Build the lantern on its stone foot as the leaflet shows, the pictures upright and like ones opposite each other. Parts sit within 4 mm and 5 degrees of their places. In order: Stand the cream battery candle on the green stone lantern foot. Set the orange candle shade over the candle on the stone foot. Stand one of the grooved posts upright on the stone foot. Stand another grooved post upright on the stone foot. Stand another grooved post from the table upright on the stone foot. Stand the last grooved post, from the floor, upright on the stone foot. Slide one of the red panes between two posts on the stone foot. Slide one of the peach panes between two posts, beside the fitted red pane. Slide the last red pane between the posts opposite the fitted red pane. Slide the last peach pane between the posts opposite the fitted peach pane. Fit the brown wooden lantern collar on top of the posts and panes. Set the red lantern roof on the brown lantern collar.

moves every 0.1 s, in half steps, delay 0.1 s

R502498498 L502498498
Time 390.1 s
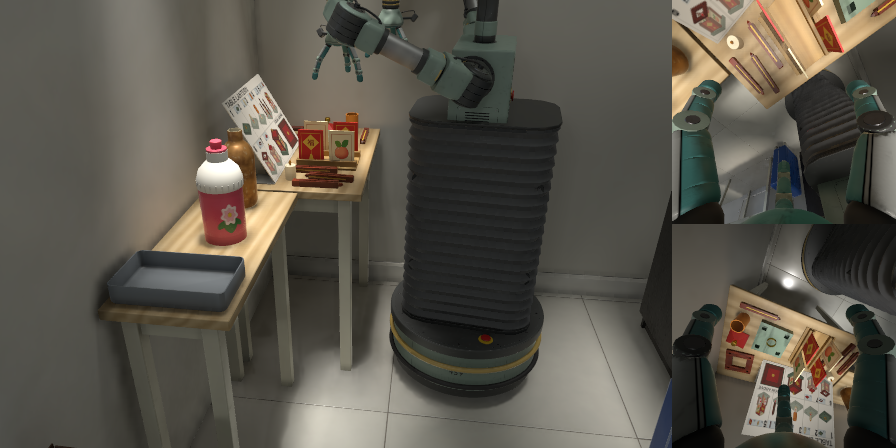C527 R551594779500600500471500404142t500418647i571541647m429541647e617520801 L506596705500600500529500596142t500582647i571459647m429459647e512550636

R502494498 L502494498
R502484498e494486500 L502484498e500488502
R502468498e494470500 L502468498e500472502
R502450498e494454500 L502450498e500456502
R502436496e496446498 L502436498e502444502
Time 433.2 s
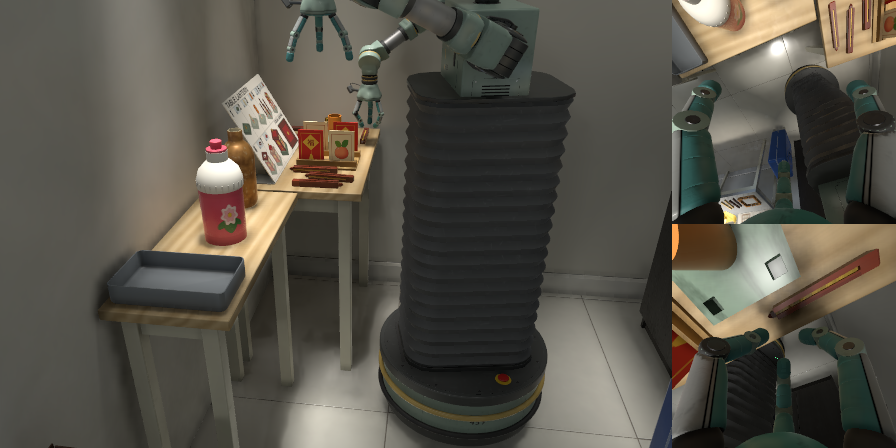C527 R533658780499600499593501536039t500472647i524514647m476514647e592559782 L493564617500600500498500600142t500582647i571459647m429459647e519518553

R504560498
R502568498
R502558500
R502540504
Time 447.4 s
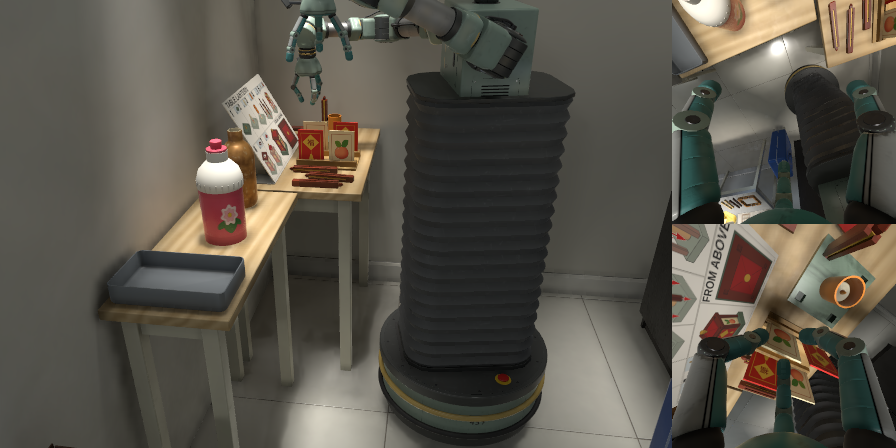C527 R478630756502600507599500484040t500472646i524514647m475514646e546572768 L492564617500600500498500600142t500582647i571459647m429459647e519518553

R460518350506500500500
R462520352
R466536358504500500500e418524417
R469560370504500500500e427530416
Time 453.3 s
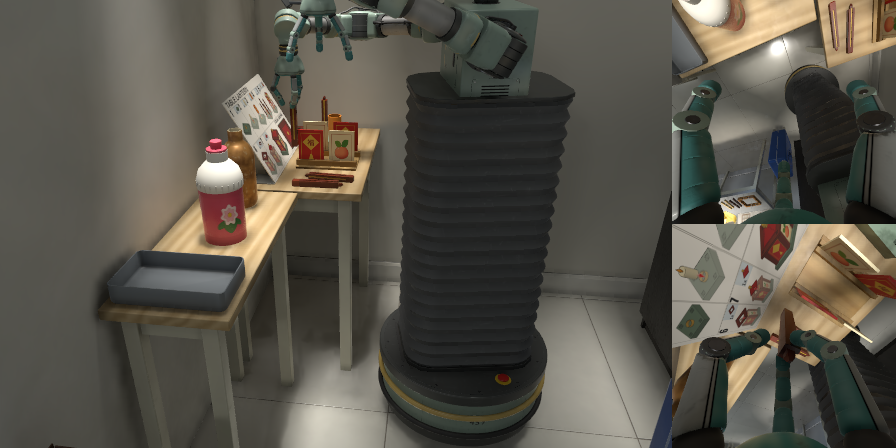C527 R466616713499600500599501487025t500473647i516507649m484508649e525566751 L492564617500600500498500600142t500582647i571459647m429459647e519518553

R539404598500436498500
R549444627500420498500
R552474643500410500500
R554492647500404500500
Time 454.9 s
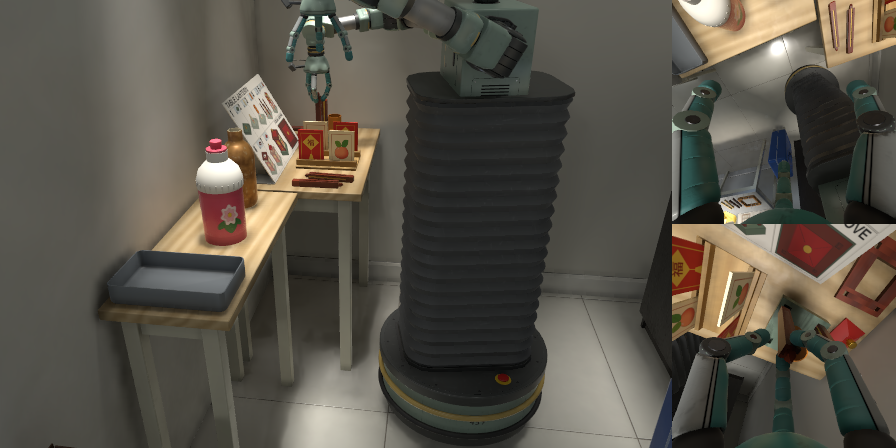C527 R486631770501600500520500598025t500473647i516507649m484508649e556562774 L492564617500600500498500600142t500582647i571459647m429459647e519518552

hold
hold
hold
hold
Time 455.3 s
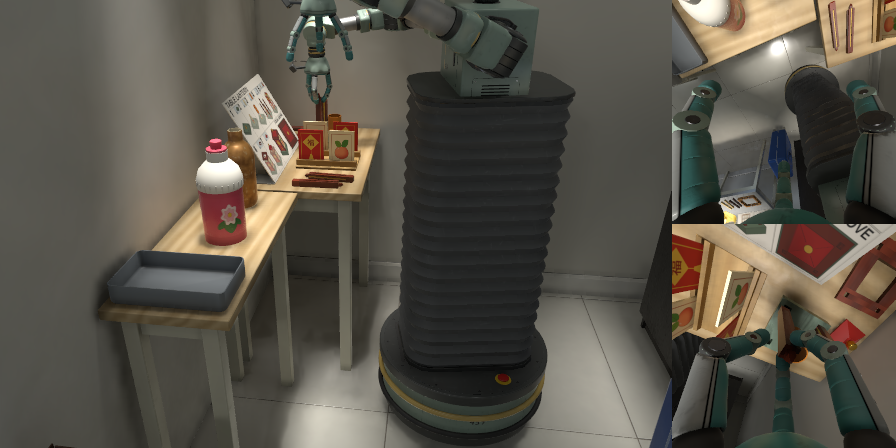C527 R486632770500600500520500598025t500473647i516507649m484508649e556562774 L493564617500600500498500600142t500582647i571459647m429459647e518518553

hold
hold
hold
hold
R502498500500502500500
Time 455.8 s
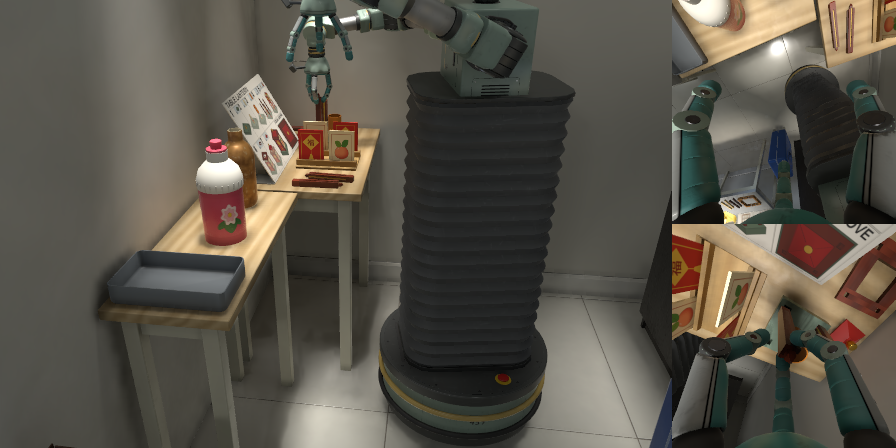C527 R486632770500600500520500598025t500473647i516507649m484508649e556562774 L493564617500600500498500600142t500582647i571459647m429459647e518518553

R504502504500506502500
R504504508502508502500
R506506506
R504508502
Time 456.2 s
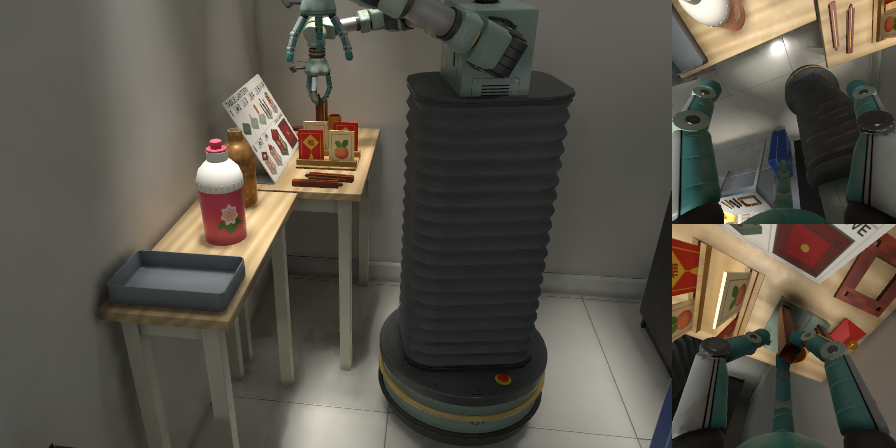C527 R486633771499600500523500597025t500473647i516507649m484508649e557562774 L492564617500600500498500600142t500582647i571459647m429459647e518518553

R504510498
R502510498
R500510494
R500508492
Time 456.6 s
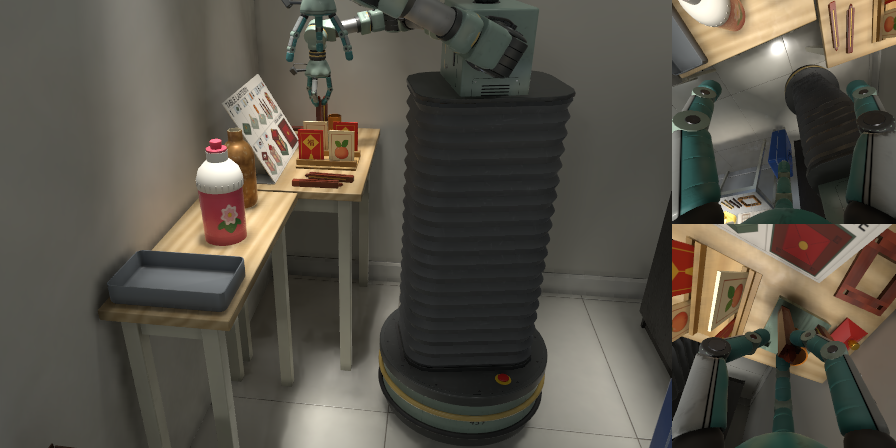C527 R486635772499600501523500597025t500473647i516507649m484508649e557563774 L493564617500600500498500600142t500582647i571459647m429459647e518518553

R501508490
R501508490
R502508492
R502510494
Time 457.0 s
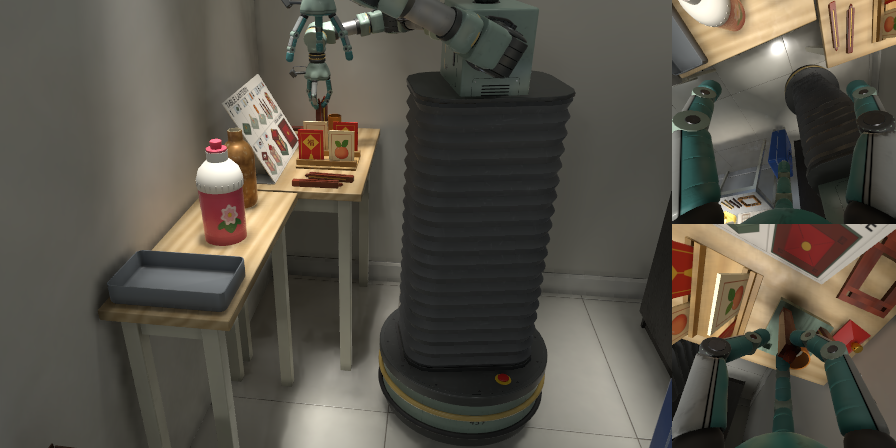C527 R486637770499600501523500597025t500473647i516507649m484508649e556564774 L492564617500600500498500600142t500582647i571459647m429459647e518518553

R502510496
R502510496
R502510498
R502510498
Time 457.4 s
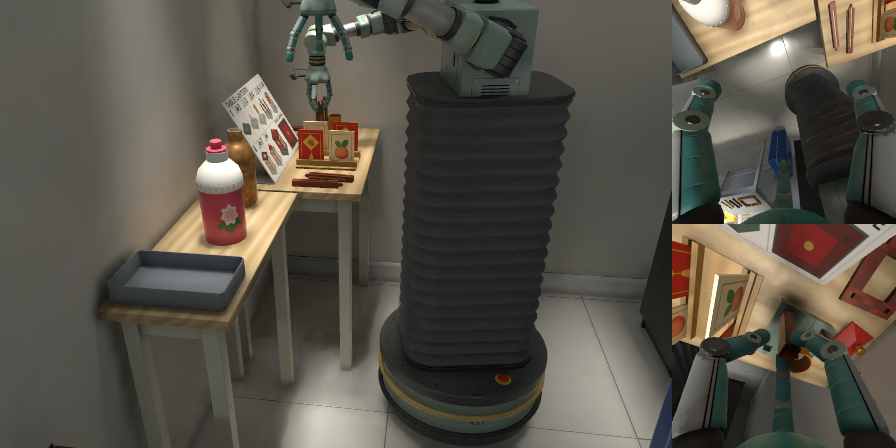C527 R486639770499600501523500597025t500473647i516507649m484508649e556565773 L493564617500600500498500600142t500582647i571459647m429459647e518518553

R502506498
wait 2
Ri495499498m505499498
Ri498500500m502500500
Rt500499500i501500500m499500500
Rt500497500i502501500m498501500
Rt500496500i503502499m497502499
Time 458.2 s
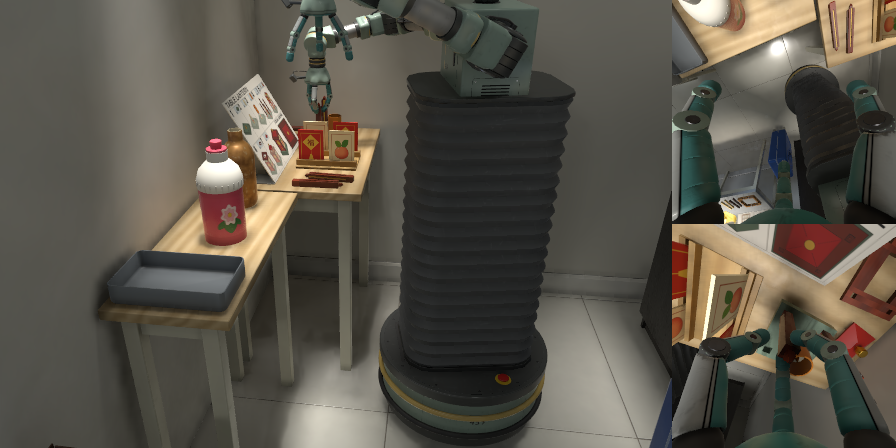C527 R486641770499600501523500597027t500473647i517507650m483508650e555565773 L493564617500600500498500600142t500582647i571459647m429459647e518518553

Rt500495500i504503499m496503499
Rt500491500i513509498m487509498
Rt500494500i510507498m490507498
Rt500499500i507505499m494505499
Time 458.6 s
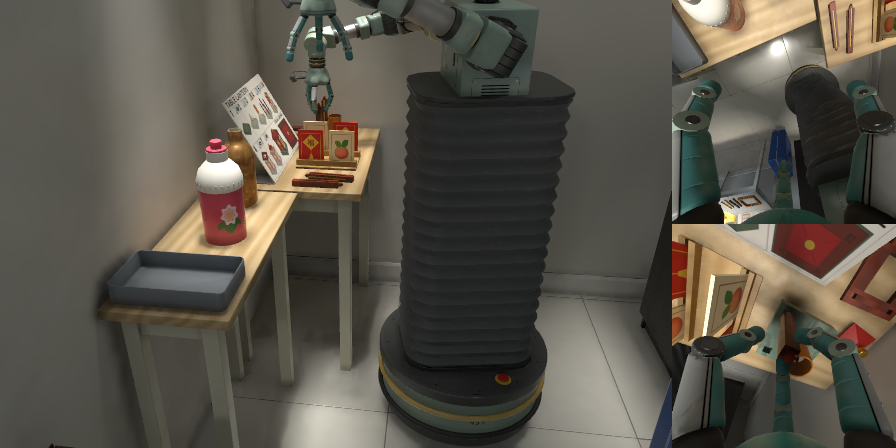C527 R486641770499600501523500597043t500465647i524512648m476513648e555565773 L492564617500600500498500600142t500582647i571459647m429459647e518518553

Rt500504500i501502499m499502499
R502494498t500506500
R502480498t500504500
R502460498
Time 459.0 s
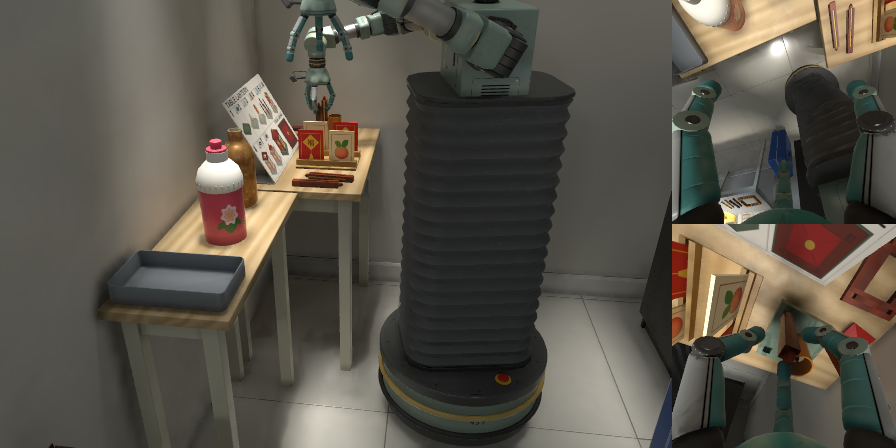C527 R486641770499600501523500597047t500468647i527516647m473516647e555565773 L493564617500600500498500600142t500582647i571459647m429459647e518518553

R502426496
R503406488498494500500
R501424450496474498500
R499462408492450496500
